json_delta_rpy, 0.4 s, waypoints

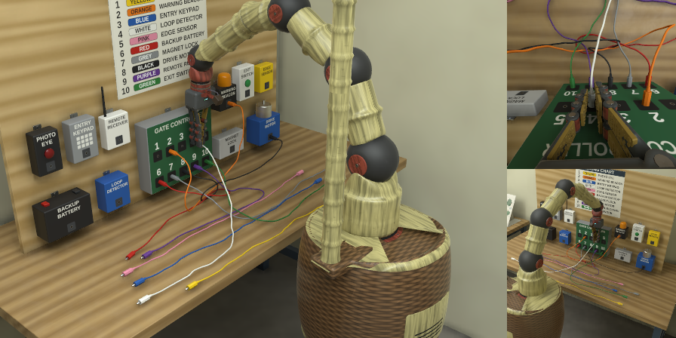R 710 76 939, 8 2 -100, -22 98 0, 12. Base. Camera -887 1087 1733, 71 -55 -43, -61 -79 0

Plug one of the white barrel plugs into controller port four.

{"arm": {"position": {"x": -1.5, "y": -0.3, "z": 0.7}, "rotation": {"roll": 0.0, "pitch": 0.0, "yaw": -0.1}, "grip": 0.18}, "base": {"forward": 0.0, "left": -0.1, "turn_left": 0.0}}
